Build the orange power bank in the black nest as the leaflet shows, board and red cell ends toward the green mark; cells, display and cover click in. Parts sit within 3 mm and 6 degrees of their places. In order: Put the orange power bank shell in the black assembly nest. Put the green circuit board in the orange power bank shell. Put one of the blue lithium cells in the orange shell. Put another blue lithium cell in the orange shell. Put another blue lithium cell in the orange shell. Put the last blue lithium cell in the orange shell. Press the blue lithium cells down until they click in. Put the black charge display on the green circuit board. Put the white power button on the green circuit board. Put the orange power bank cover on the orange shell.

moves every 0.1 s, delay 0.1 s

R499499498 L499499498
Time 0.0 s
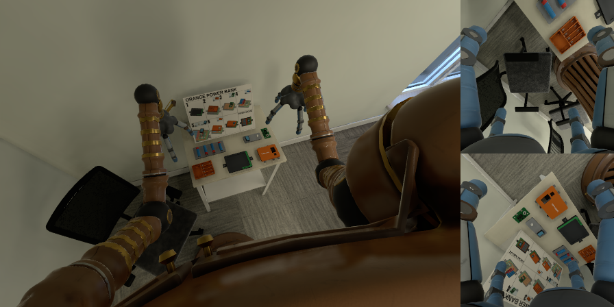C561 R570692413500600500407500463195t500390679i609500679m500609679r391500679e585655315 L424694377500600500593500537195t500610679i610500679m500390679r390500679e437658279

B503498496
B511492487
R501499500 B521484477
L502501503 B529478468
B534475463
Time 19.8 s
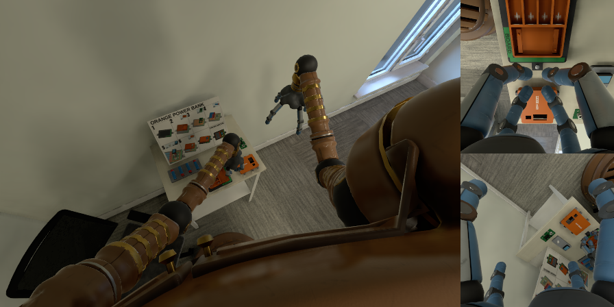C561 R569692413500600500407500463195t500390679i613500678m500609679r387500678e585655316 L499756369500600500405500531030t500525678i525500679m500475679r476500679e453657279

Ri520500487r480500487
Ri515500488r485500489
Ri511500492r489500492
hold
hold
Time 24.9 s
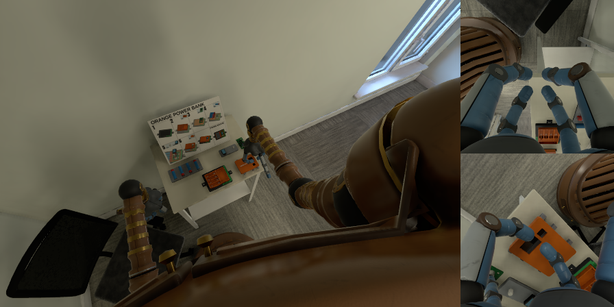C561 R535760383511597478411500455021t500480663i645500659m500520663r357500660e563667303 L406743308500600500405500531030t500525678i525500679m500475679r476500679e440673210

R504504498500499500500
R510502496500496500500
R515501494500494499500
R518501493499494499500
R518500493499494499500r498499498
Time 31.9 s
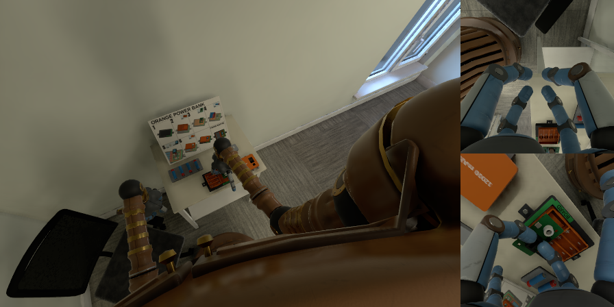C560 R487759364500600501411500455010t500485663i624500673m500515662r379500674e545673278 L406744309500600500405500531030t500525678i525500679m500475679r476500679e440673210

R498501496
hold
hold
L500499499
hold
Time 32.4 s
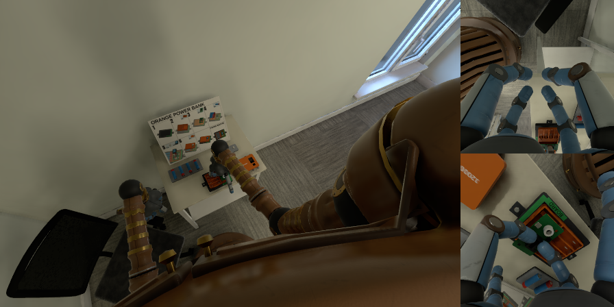C561 R486760363500600500411500455010t500485663i622500674m500515662r379500674e545673278 L406744309500600500405500531030t500525678i525500679m500475679r476500679e440673210

R500503499
R500510500
R501513500
R501511499
R501508499
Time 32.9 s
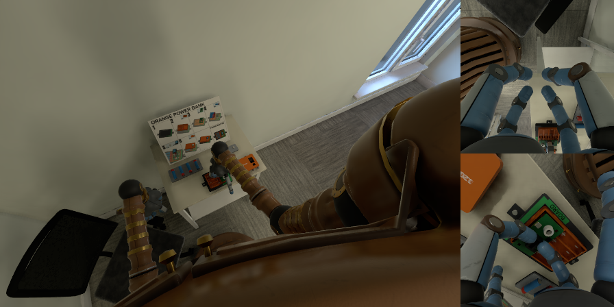C560 R486764363500600500411500455010t500485663i622500674m500515662r379500674e545673280 L406744309500600500405500531030t500525678i525500679m500475679r476500679e440673210

R501506499
R501505499
hold
hold
Rt500501500m500498499
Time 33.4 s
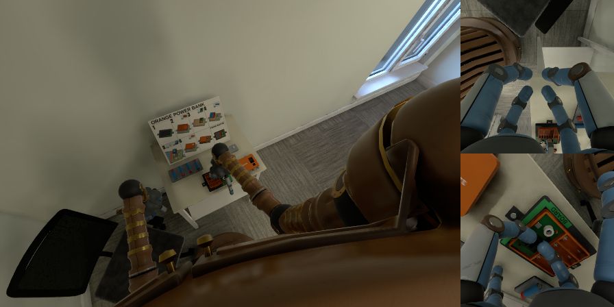C560 R486767363500600500411500455010t500485662i622500674m500515662r379500674e546673281 L406744309500600500405500531030t500525678i525500679m500475679r476500679e440673210

R500501499t500500501m500499500
Rt500499500m500501500
R500500499t500498500m500502500
Rt500497500m500503500
R501498499t500496500m500504500
R501495499t500496501m500505501
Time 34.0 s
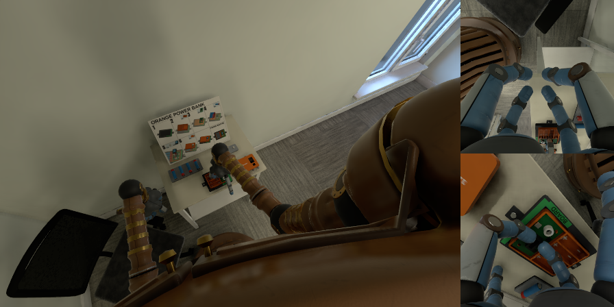C560 R486767363500600500411500455014t500483662i622500674m500516661r379500674e546673281 L406744309500600500405500531030t500525678i525500679m500475679r476500679e440673210

R500492499t500497500i503500498r497500498
R501485499t500499500i513500492r487500492
R501480499i516500490r482500488
R501487499i517500488r483500488
R500496498i512500491r489500492
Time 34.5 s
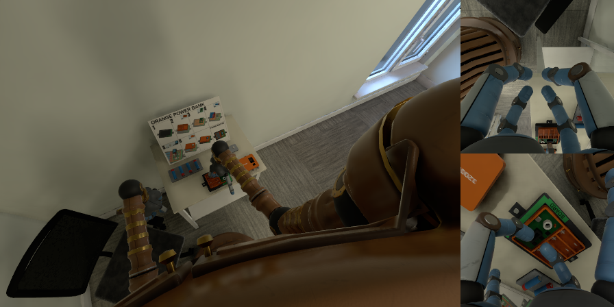C560 R486760363500600500411500455022t500480662i635500666m500521662r365500666e544673278 L406744309500600500405500531030t500525678i525500679m500475679r476500679e440673210

Ri508500494r493500495
Rr496500497
Ri501500499r498500498
hold
Ri502500498 Lt500504502i506500503m500496502r493500503
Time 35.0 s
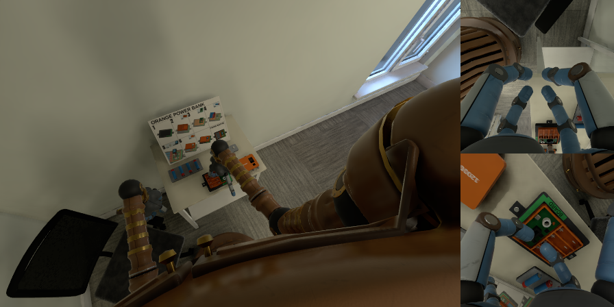C560 R486760363500600500411500455022t500480662i644500659m500521662r355500659e545673278 L406744309500600500405500531030t500525678i525500679m500475679r476500679e440673210

Lt500525508i533500509m500475507r468500509
Lt500553508i577500503m500445507r425500504
Lt500569500i597500485m500430500r405500487
Lt500553494i584500471m500440493r423500478
Lt500533492r449500474
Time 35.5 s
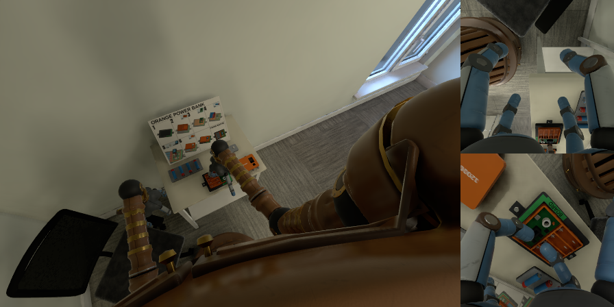C560 R486760363500600500411500455022t500480662i643500660m500521662r354500658e545673278 L406744309500600500405500531155t500589685i611500680m500414686r392500681e440673210

Li522500485
Lr487500490
Li504500497
hold
R501493500 L503500504500502500500t500491500m500505500
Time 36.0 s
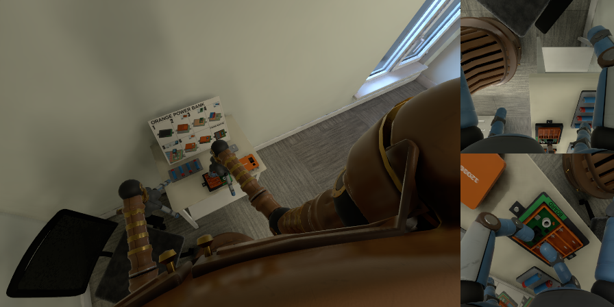C560 R486760363500600500411500455022t500480662i643500660m500521662r354500658e545673278 L406744309500600500405500531195t500610679i646500658m500391679r355500659e440673210

R502482500 L506502512500505500500t500487500m500511500
R509479501 L510504521500507500500t500489500m500511500
R520485505 L513504528500509500500t500492499m500510499
R533491510 L515505533500511500500t500495499m500510499
R546493514 L517506536500512500500t500495500m500511500
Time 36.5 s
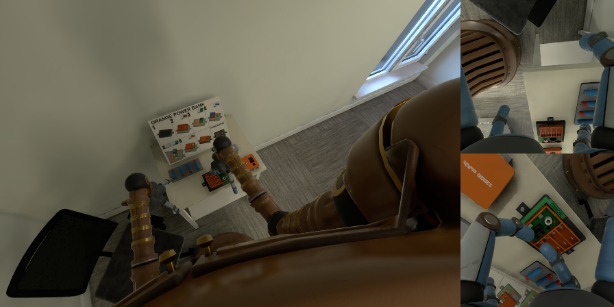C560 R492752365500600500411500455022t500480662i643500660m500521662r354500658e543673274 L410746320500600499410500543170t500595679i646500657m500405679r355500659e437674221

R555493517 L518506537501513500500t500494500m500512500
R558493517 L518506538501514500500t500493500m500512500
R558493517 L518507538501513500500t500492500m500512500
R558493517 L518507539501513500500t500492500m500512500
R558492518 L518507538501513500500t500492500m500512500
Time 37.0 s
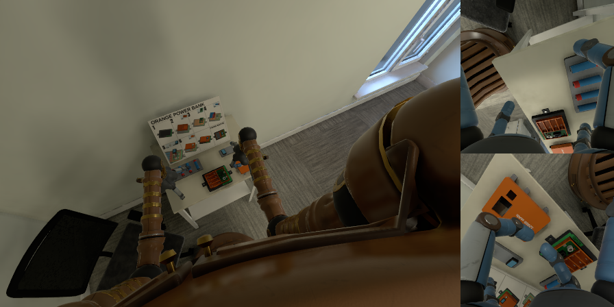C561 R523748375499600500411499455022t500480662i643500660m500521662r354500658e544673273 L420750341500600499424500565141t500584679i646500657m500424679r355500659e434672241

R558492518 L517506538501513500500t500492500m500512500
R557492517 L517507537501513500500t500492500m500512500
R555493516 L517507537501513499500t500492500m500512500
R547494514 L515506534501512499500t500491500m500512500
R536494510 L514505531501511500500t500488500m500511500
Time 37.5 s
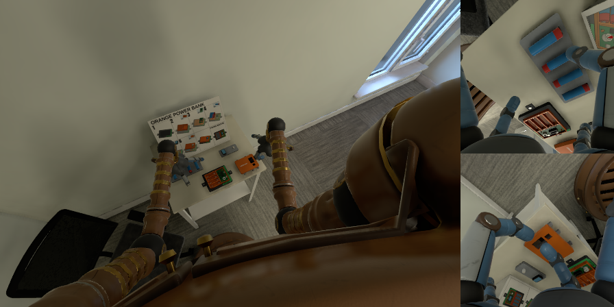C561 R554745384500600500411499455022t500480662i643500660m500521662r354500658e552673281 L429755363500600499443501582110t500571679i646500657m500442679r355500659e433666262

R522496505e513499508 L512505526502509500500t500488500m500505500
R508498501 L508503520502507500500t500488500m500504500
L505501512501505499500t500488500
L502500504t500497500i499500501m500507499
R499498499501500500500 L500500499501500500500t500489497i496500503m500520494r502500501
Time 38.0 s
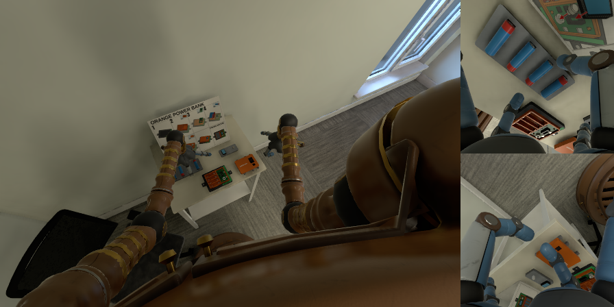C561 R562744386500600500411500455022t500480662i643500660m500521662r354500658e555672282 L434757375500600499456501590082t500552679i646500657m500451679r355500659e433661273

Lt500497500i499500500m500499500r499500499
Li501500499r497500497
L499504498r495500496
L499512499m500496501r495500496
L500516499r497500497
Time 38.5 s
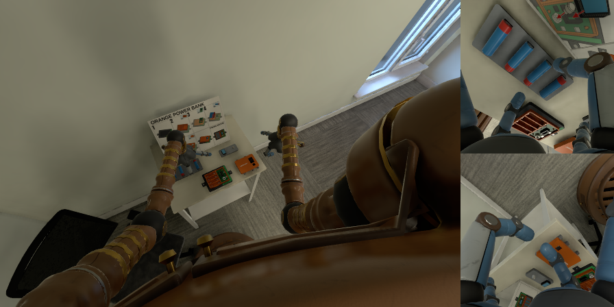C561 R562743387500600500411500455022t500480662i643500660m500521662r354500658e555673282 L434759375500600500455500589078t500549679i646500657m500452679r355500659e433661274

L500514498r499500499
L499509499
L499503499r498500498
hold
hold
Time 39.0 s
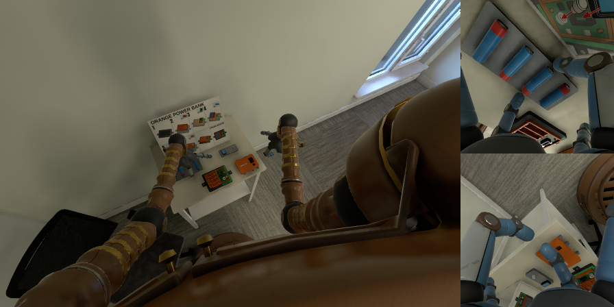C561 R562743387500600500411500455022t500480662i643500660m500521662r354500658e555672282 L435765375500600500455500590078t500549679i646500658m500451679r355500659e433660275

hold
L500500499t500495498m500505498r498500498
hold
L500500499m500504498
L499501498t500494493m500506493
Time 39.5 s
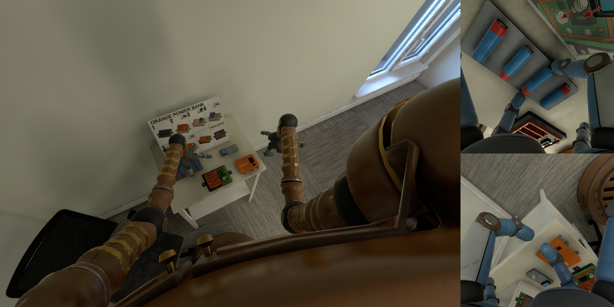C561 R562743387500600500411500455022t500480662i643500660m500521662r354500658e555673282 L435765375500600500455500589069t500545677i646500658m500456677r357500660e433660276

hold
L499500499t500495494m500500501
Lt500499502m500505500
Lt500498502i495500504m500508499r501500500
Lt500497501i493500506m500510496r505500504
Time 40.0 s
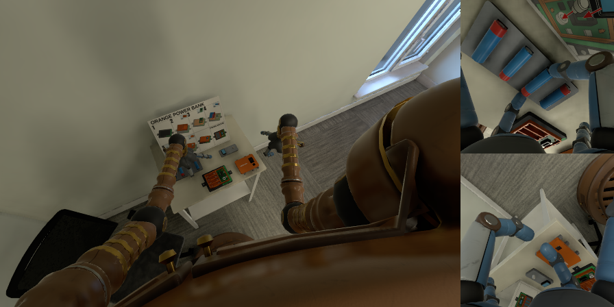C561 R562743387500600500411500455022t500480662i643500660m500521662r354500658e555673282 L435765375500600500455500589063t500540673i646500658m500458674r357500660e433660276

Lt500495499i492500506r508500506
L500497498t500495498i492500506m500507497r506500505
L500492498500499500500i492500506r504500503
L500481499i492500505m500506498r502500501e503501497
L502471499500497500500i492500505e504503494
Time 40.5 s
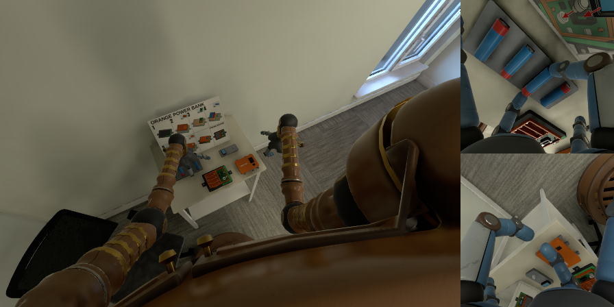C561 R562743387500600500411500455022t500480662i643500660m500521662r354500658e555672282 L435761374500600500455500589061t500540673i632500668m500460673r370500670e434661274

L510472495500486500500i492500505e506504493
L519479492500474500500i492500505r504500502
L526488491499466500500i491500505r505500503
L529497489499462500500i492500504r506500503
L530501489500461500500r505500503
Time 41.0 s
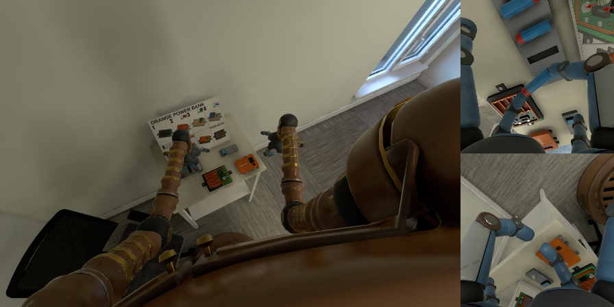C561 R562743387500600500411500455022t500480662i643500660m500521662r354500658e555673282 L446752371500600500417500555061t500540673i619500675m500460673r375500673e439664268

L530502489500460499500i496500502r504500502
L530504488500460499500r504500502
R499499498 L529506488500460500500
L529506489500460500500
L525506491500466499500r502500501
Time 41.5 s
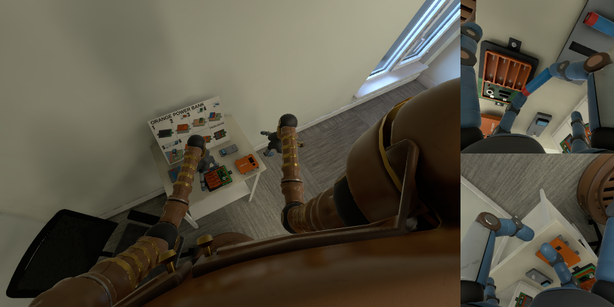C561 R562743387500600500411500455022t500480662i643500660m500521662r354500658e555672282 L461755366499600500401499487061t500540673i616500677m500460673r380500676e443665264

L520506492500474499500
L511503495500485499500
L503500497
hold
L499499498500500500500
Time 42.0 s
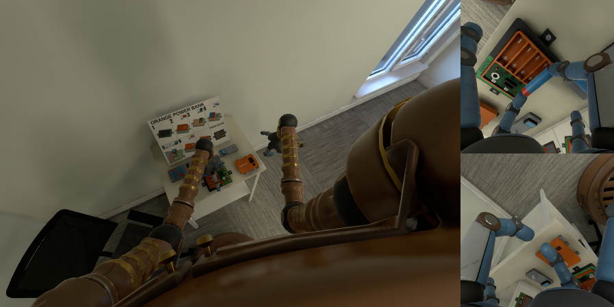C561 R562743387500600500411500455022t500480662i643500660m500521662r354500658e555672282 L468757363500600500411500455061t500540673i616500677m500460673r382500676e446666263

L499499499
hold
L499503499
L499508498
L499508498500499500500
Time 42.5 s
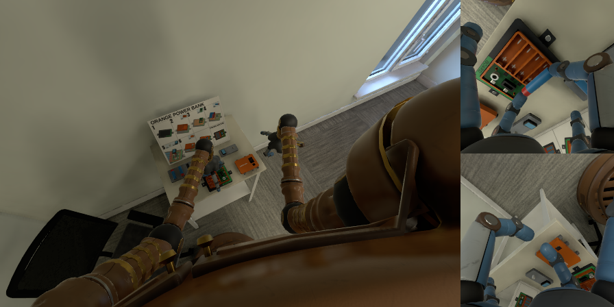C561 R562743387500600500411500455022t500480662i643500660m500521662r354500658e555673282 L468758363500600500411500455061t500540673i616500677m500460673r382500676e446666263

L499506499
L499506500
L500505499
L500503499
hold
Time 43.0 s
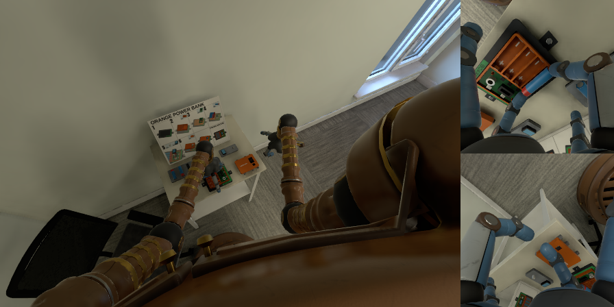C561 R562743387500600500411500455022t500480662i643500660m500521662r354500658e555673282 L468762363500600500411500454061t500540673i616500677m500460673r382500676e447665264

hold
Lm499505498r501500500
Lt500498499m500502499
Lt500500501m500500501r499500500
Lt500501502m500499502r499500500
L500498499t500502503m500498503
L500497498t500503504m500498504
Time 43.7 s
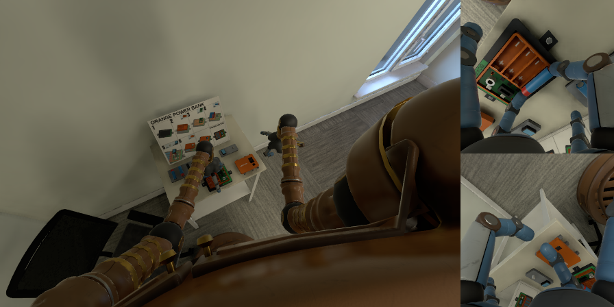C561 R562743387500600500411500455022t500480662i643500660m500521662r354500658e555673282 L468762363500600500411500454064t500542675i616500677m500458676r382500676e447665264

L500495498t500505503i502500499m500496503r498500499
L499492499t500505502i516500491m500496502r486500492
L498483499500499500500i517500491m500496501r484500490
L496476499500497500500t500502500i517500490r485500490
L487480500500487500500i516500489r487500490
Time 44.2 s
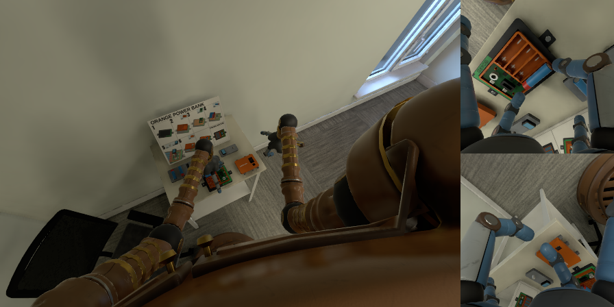C561 R562743387500600500411500455022t500480662i643500660m500521662r354500658e555673282 L467755363500600500412500452076t500548679i632500668m500452679r367500668e446666262

L475488502500475500500t500501500i512500490r488500491
L463494504499464500500i509500493
L455498505499455500500r496500496
L451501506500451500500r499500499
L450505505500451500500r498500498e497497508
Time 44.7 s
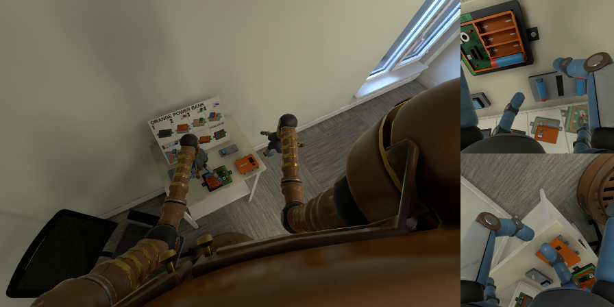C561 R562744387500600500411500455022t500480662i643500660m500521662r354500658e555672282 L447752366500600500467500406077t500548679i646500658m500452679r357500660e443666263

L451508505500451500500r497500497
L455509505500454501500r496500496
L463508504501464501500
L474506502501475501500
L487503500500487501500
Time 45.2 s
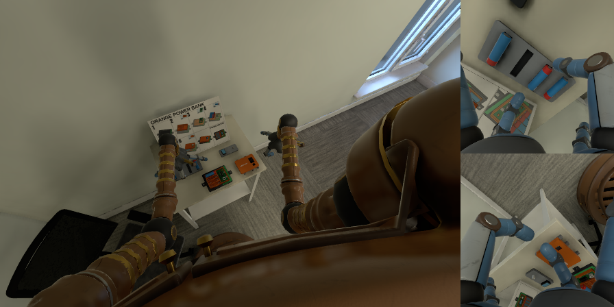C561 R562743387500600500411500455022t500480662i643500660m500521662r354500658e555673282 L425757369501600500542499409077t500548679i646500658m500452679r357500660e441664268

L496500499
hold
hold
L500508498501500500500
L499516498
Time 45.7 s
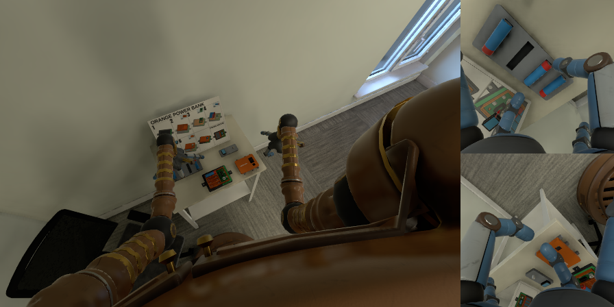C561 R562743387500600500411500455022t500480662i643500660m500521662r354500658e555673282 L424759369500600500545500411077t500548679i646500658m500452679r357500660e440664269

L499516499
L499512500
L500506498
L500501498
hold
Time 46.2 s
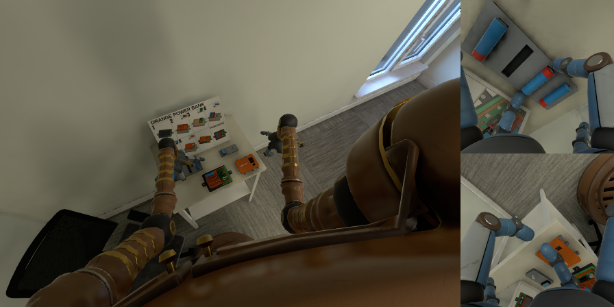C561 R562743387500600500411500455022t500480662i643500660m500521662r354500658e555672282 L424765369500600500545500411077t500548679i646500658m500452679r357500660e440663270

hold
Lt500498500m500503498r497500497
L499500499t500496498m500506496
L499501499t500496497m500505496
L500501499t500495495m500506493
Lt500494493m500501500
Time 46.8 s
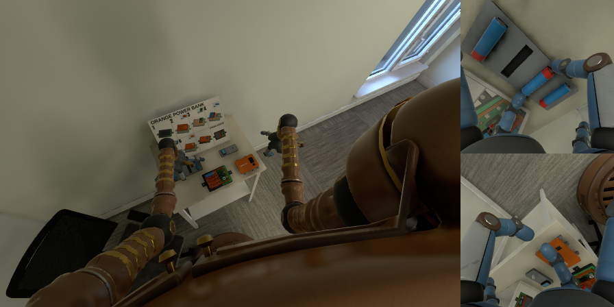C561 R562743387500600500411500455022t500480662i643500660m500521662r354500658e555673282 L423765369500600500545500411069t500544676i646500658m500456675r358500661e440663271

Lt500495494
Lt500495493
Lt500498500m500504498
Lt500497501i496500504m500509495r500500499
Li493500506m500511494r505500504
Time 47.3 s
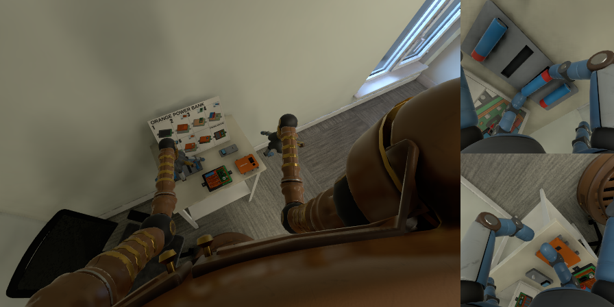C561 R562743387500600500411500455022t500480662i643500660m500521662r354500658e555673282 L424765369500600500545500411062t500539670i646500658m500458674r358500661e440663271

L499496499t500495499i492500506m500509496r507500505
L499491499i492500506m500507497r506500504
L500481498500499500500i492500506r503500502
L503472498500497500500t500494497i492500505r500499500
L514472496500487500500i492500505r498500499
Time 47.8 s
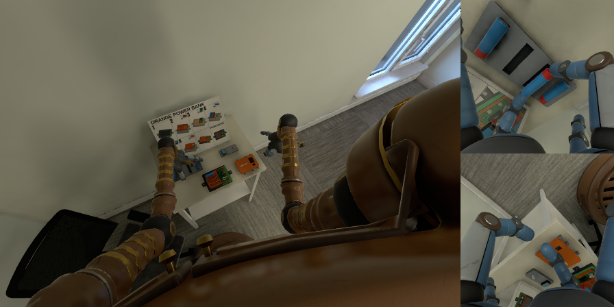C561 R562743387500600500411500455022t500480662i643500660m500521662r354500658e555672282 L424759369500600500546500411060t500540672i634500668m500460672r373500672e440664267

L526478493499475500500i492500505
L534487491499468500500i492500505
L538494490500464500500t500495498i491500505
L539499490500462499500
L538502489500462499500
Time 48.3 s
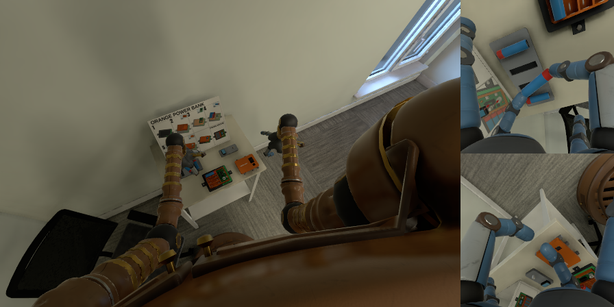C561 R562743387500600500411500455022t500480662i643500660m500521662r354500658e555672282 L438751366499600500582501442060t500540671i622500675m500460673r371500671e445666262

L538503489500463499500
L538505490500463499500i498500501
L539507490500463500500
L538508490500465500500
L532507492500470499500
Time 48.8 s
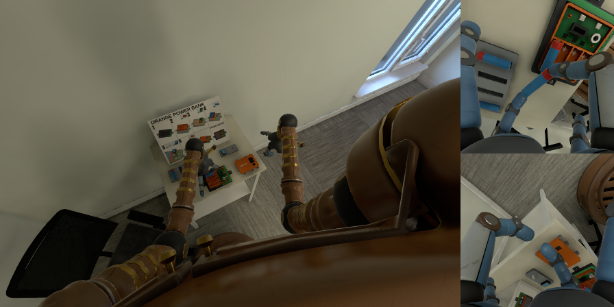C561 R562743387500600500411500455022t500480662i643500660m500521662r354500658e555673282 L460754361499600500599501513060t500540671i618500677m500460673r371500671e451667258

L522505494500478499500e511498501
L511502496500489499500e508498501
hold
hold
hold
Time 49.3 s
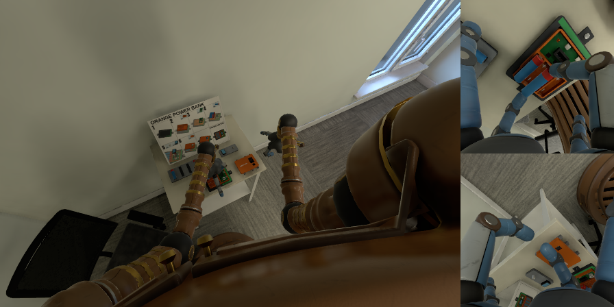C561 R562743387500600500411500455022t500480662i643500660m500521662r354500658e554673282 L471757358500600500589500545060t500540671i617500677m500460673r371500671e455667257

hold
hold
L500505499
L499511498
L499510498
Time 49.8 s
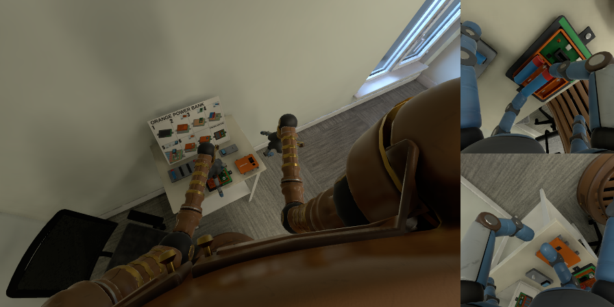C561 R562743387500600500411500455022t500480662i643500660m500521662r354500658e555672282 L471759359500600500589500545060t500540671i617500677m500460673r371500671e455667257

L500507498
L500506499501501500500
L499506499
L499503498
hold
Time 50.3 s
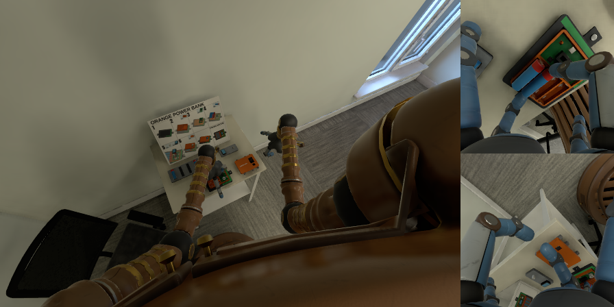C561 R562743387500600500411500455022t500480662i643500660m500521662r354500658e554673282 L471763358500600500590500544060t500540671i617500677m500460673r371500671e455666258

hold
L499500499
Lt500496498m500505498
Lt500499500m500502500
Lt500501501m500500501
L500500499500499500500t500501502m500499502
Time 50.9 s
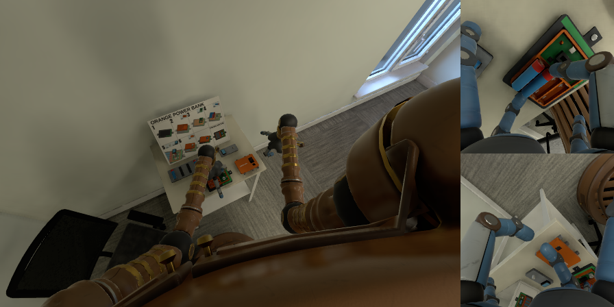C561 R562743387500600500411500455022t500480662i643500660m500521662r354500658e555673282 L470763358500600500590500544062t500540672i617500677m500459673r371500671e455666258

Lt500502503m500498503
L499499499500500500500t500502504m500498504
L499497499t500506505i505500497m500494504r497500498
L500494498t500507504i516500491m500494503r492500494
L500491498t500507503i517500490m500496501r493500495
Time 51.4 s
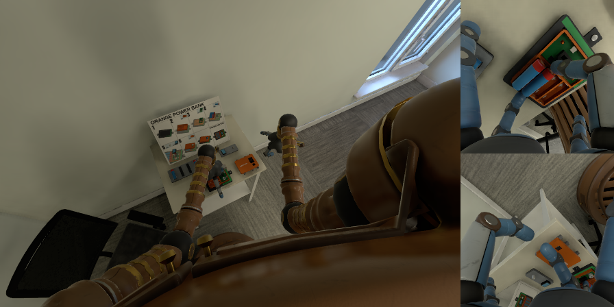C561 R562743387500600500411500455022t500480662i643500660m500521662r354500658e555673282 L470762358500600500589500545074t500546678i623500674m500453678r368500669e455666258

L499483499500501500500t500503501i516500489r495500496
L498476501500504500500i513500490r495500496
L492479506500513500500t500499500i511500491r495500496
L486487511500524500500r494500495
L481493515499533500500i504500497
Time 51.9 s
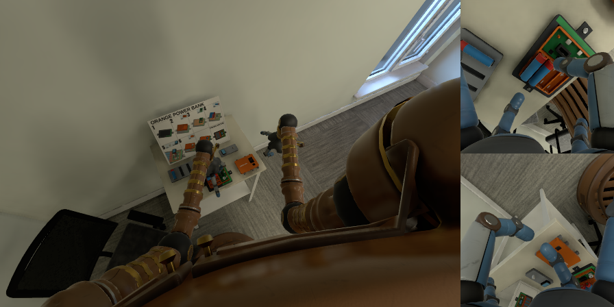C561 R562743387500600500411500455022t500480662i643500660m500521662r354500658e554673282 L467753361500600501597500525078t500549679i644500659m500451679r363500666e454666258

L478498518499538500500r495500496
L476501519500540500500r495500496
L476502519501541500500r495500496
L476503518501542500500r495500496
L476505518501541500500r495500496
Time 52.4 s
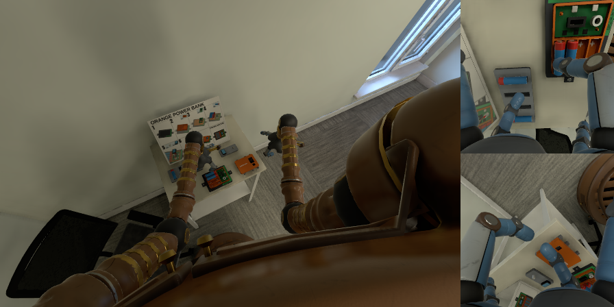C561 R562743387500600500411500455022t500480662i643500660m500521662r354500658e555673282 L454754372500600500586500449078t500549679i646500658m500451679r358500661e450662270

L477507518501540500500
L480506515500534500500
L485504512500525500500
L492502506501514500500
hold
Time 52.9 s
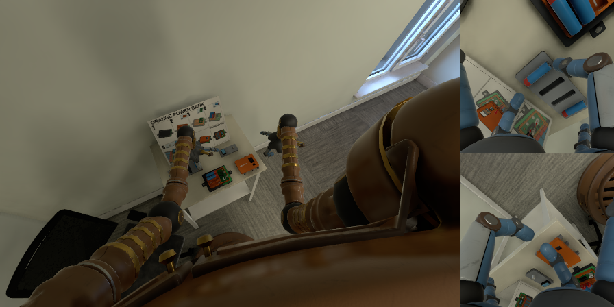C561 R562744386500600500411500455022t500480662i643500660m500521662r354500658e555672281 L445757380501600499545499411078t500549679i646500658m500451679r354500658e446657279

hold
hold
hold
L499508499
L499516500
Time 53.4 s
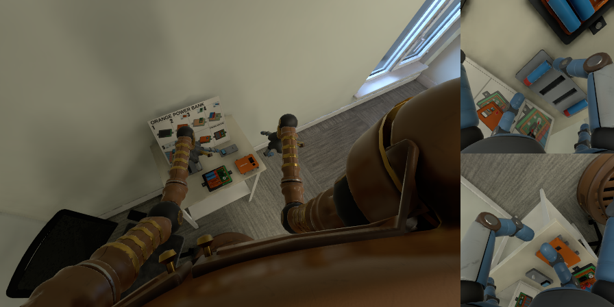C561 R562743387500600500411500455022t500480662i643500660m500521662r354500658e555673282 L445759380500600500545500411078t500549679i646500658m500451679r354500658e446657280

L499516499
L499512499
L499507498
hold
hold
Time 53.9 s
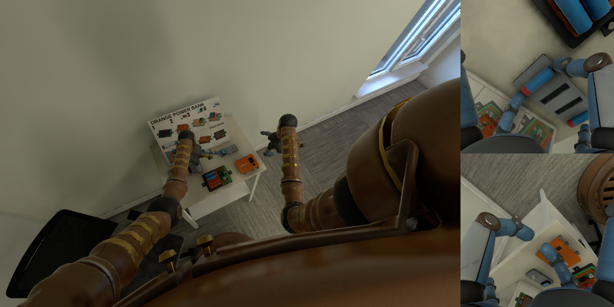C561 R562743386500600500411500455022t500480662i643500660m500521662r354500658e555673282 L445765380500600500546500411078t500549679i646500658m500451679r354500658e445656283

hold
Lt500496499m500502500
L500500499t500494496m500504499
L500501499m500504498
Lt500495493m500504497
